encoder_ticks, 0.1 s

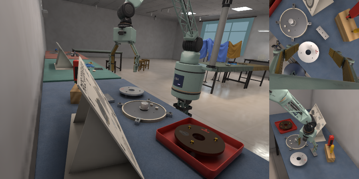R joints -10 40 100 15 36 -43, 825 187 171, 6 16 -98, 65 -75 -8, 143. Torso joints 157. Camera 1217 1007 336, -49 -82 -30, -87 49 8
1938,2499,3191,2220,2453,1559,143,157

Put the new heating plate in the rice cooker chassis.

1921,2498,3214,2166,2445,1458,147,157
